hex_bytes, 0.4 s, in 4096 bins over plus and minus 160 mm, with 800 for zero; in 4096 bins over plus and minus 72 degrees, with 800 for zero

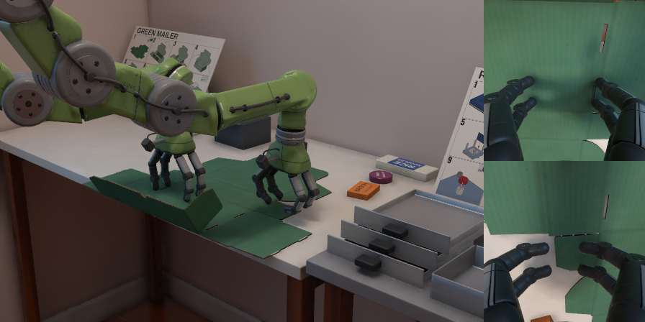R 83 572 1358, -7 99 7, -73 -10 68, 38, tips 18 -27 130, 18 27 131, -18 26 131, -18 -26 131. L -152 577 1480, 1 100 0, -73 1 68, 88, tips 18 52 147, 18 -52 146, -18 -52 146, -18 52 146. Base. Camera 1373, 0 33 95, 100 1 0

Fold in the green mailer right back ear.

7F280087D800800800B3780080080080080080080080080080080080080080080080080080041E8008008008007F37FF800800800800800800800800800
